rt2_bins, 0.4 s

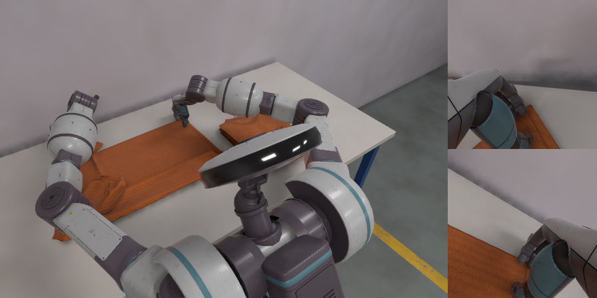R 935 -272 821, 0 0 -100, 100 -10 0, 35, tips 22 30 153, 30 86 154, 6 86 154. L 1045 188 821, 0 -2 -100, -71 -70 2, 35, tips 21 -30 153, 30 -85 154, 5 -86 154. Base. Camera -195 379 1792, 59 -47 -66, -59 -80 4

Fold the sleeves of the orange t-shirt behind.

0 125 128 128 128 128 128 252 129 148 122 127 115 125 128 120 126 126 126 128 128 128 128 253 130 107 122 128 141 125 129 135 126 128 128 128
